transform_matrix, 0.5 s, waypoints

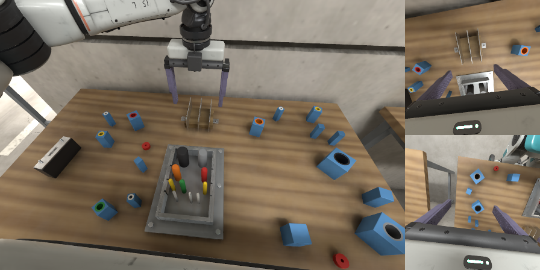R 341 -427 272, 0 -1 -100, 1 100 -1, 128. L 541 59 156, 0 0 -100, 0 -100 0, 128. Base. Head 5 52. Camera 145 7 486, 62 6 -78, 10 -100 0
right matrix: -1.000 0.012 0.001 0.341 0.012 1.000 -0.005 -0.427 -0.001 -0.005 -1.000 0.272; gripper: 0.128
left matrix: 1.000 -0.004 0.003 0.541 -0.004 -1.000 0.001 0.059 0.003 -0.001 -1.000 0.156; gripper: 0.128
base: 0.000 0.000 0.000
head: 0.095 0.899

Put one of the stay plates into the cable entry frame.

right matrix: -0.834 0.552 -0.004 0.274 0.551 0.832 -0.061 -0.435 -0.031 -0.053 -0.998 0.192
